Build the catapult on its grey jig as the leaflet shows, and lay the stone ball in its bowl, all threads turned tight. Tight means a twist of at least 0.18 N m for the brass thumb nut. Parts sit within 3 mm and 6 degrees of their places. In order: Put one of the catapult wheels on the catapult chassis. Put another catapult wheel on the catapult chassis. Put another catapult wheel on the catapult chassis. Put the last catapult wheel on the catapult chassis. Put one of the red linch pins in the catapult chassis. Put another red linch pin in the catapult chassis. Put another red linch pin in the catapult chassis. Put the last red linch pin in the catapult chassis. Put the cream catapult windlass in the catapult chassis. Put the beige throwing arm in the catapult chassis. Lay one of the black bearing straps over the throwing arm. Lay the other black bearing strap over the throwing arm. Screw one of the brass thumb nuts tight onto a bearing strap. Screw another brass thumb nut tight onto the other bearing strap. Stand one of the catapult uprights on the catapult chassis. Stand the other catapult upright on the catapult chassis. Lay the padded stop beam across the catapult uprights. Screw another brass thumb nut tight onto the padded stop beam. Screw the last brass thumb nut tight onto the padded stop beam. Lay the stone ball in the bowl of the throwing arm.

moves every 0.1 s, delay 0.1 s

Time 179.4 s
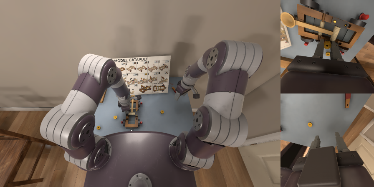C558 R563660348500600500585500553053e555549306 L475685334500600501500501400025e468562309 E500557

L499500499500559501500
L499500499499558501500
L499500499499558500500
L499500499499559500500
L500500500500558501500
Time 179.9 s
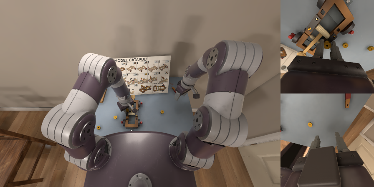C558 R564660348500600500585500553053e555549306 L475685333500600501411500454025e468562310 E500557

L500500500500558501500
L500500500500558501500
L500500500500558500500
L500500500500559500500
L500500500500559501500
